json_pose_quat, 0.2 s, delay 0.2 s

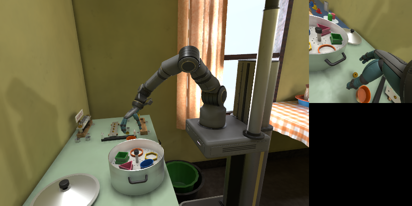R 483 -20 122, -9 27 -96, 95 30 0, 72, tips 13 -3 105, 18 82 106, 4 81 105. Base. Camera 468 776 493, -13 -95 -29, -99 14 -4
{"arm": {"position": [0.483, -0.020, 0.122], "rotation": [0.114, -0.585, -0.798, -0.082], "gripper": 0.072, "thumb": [0.013, -0.003, 0.105], "index": [0.018, 0.082, 0.106], "middle": [0.004, 0.081, 0.105]}, "base": [0.000, 0.000, 0.000]}

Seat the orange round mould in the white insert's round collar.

{"arm": {"position": [0.500, -0.108, 0.089], "rotation": [0.102, -0.622, -0.772, -0.084], "thumb": [0.012, -0.003, 0.105], "index": [0.018, 0.081, 0.105]}}
